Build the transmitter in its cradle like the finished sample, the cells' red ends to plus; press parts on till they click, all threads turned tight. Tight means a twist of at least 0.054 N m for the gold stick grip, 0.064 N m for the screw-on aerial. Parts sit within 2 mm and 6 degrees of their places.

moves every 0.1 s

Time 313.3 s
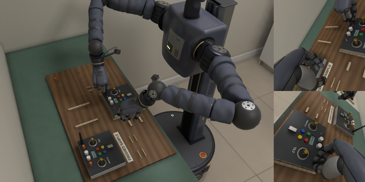C544 R462739498497599516519516403004t515537624i524557625m506555624r490543556l478542551e453659587 L496721435500600499599500483023t515472625i523434626m507434625r490460566l478461560e591667394

R500500500500537499500m500498499e503483499
R500500500500537500500e501494499
R500500500500537500500
R500500499500539500500
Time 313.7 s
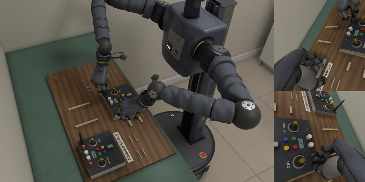C544 R462739498506599515465516408004t514537624i524557625m505555624r490543556l478542551e453654587 L496721435500600499599500483023t515472625i523434626m507434625r490460566l478461560e591667394

R499500499500543500500
R499500500500548500500
R499500500501552500500e497504473
R499500500501554500500
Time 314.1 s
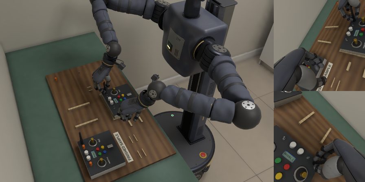C544 R462739498514599507413516454004t514537624i524557625m505555624r490543556l478542551e452656579 L496721435500600499599500483023t515472625i523434626m507434625r490460566l478461560e591667394

R499500500501555500500e500503463
R500500500501556500500
R500500500501556500500e502508465
R500500500501556500500
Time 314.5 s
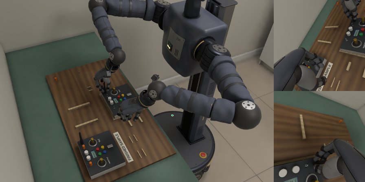C544 R462739498515599494407516534004t514537624i524557625m505556624r490543556l478542551e453659565 L496721435500600499599500483023t515472625i523434626m507434625r490460566l478461560e591667394

R500500500501556500500e503511474
R500500500500550499500
R500500500500530499500
R500500500501511499500
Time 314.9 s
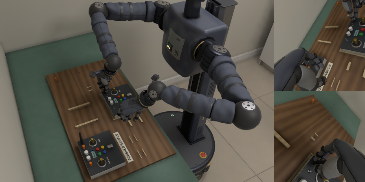C544 R462739498509599487440516579004t514537624i524557625m505556624r490543556l478542551e454663557 L496721435500600499599500483023t515472625i523434626m507434625r490460566l478461560e591667394

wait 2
R499500500500500500500t502507498i499496499m500498500
Rt501502500i500499500m500499500
Rt500499500i500501500m500501500
Rt500498500i500502500m500503500
